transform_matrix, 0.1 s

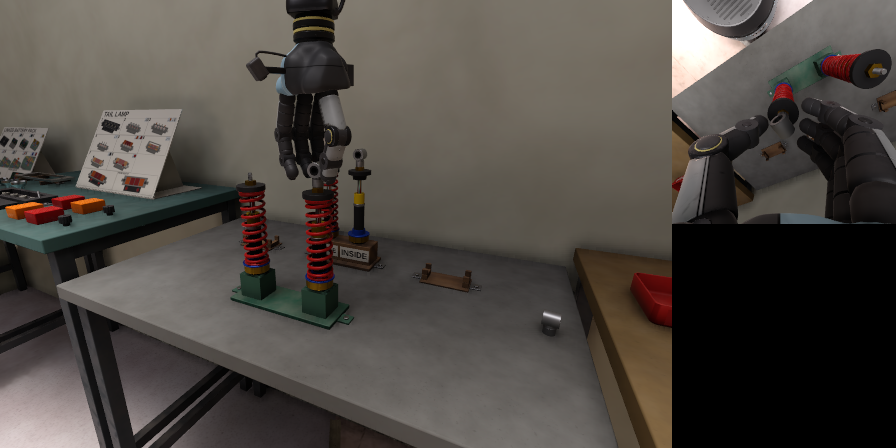R 643 -12 267, 0 -1 -100, 61 79 -1, 42, tips 0 -34 176, 30 31 178, 0 32 178, -30 31 178. Camera 141 -244 343, 89 35 -30, 37 -93 0
matrix: -0.794 0.607 0.000 0.643 0.607 0.794 -0.008 -0.012 -0.005 -0.006 -1.000 0.267; gripper: 0.042; thumb: 0.000 -0.034 0.176; index: 0.030 0.031 0.178; middle: 0.000 0.032 0.178; ring: -0.030 0.031 0.178

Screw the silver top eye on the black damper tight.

matrix: -0.968 0.252 0.004 0.642 0.252 0.968 -0.008 -0.012 -0.006 -0.006 -1.000 0.268; index: 0.030 0.032 0.178
